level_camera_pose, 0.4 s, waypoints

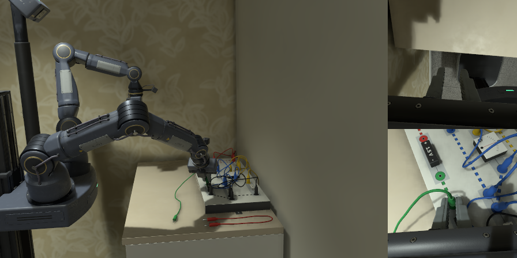R 37 505 1456, 17 77 62, 97 0 -26, 11. L -271 303 1710, 1 100 0, 9 0 -100, 25. Base. Camera 1371, -1 20 98, 100 3 0
R509626614517577562597500474011 L432576678501600500509500400025 B500500500

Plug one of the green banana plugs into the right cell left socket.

R509630614515578561597500475000
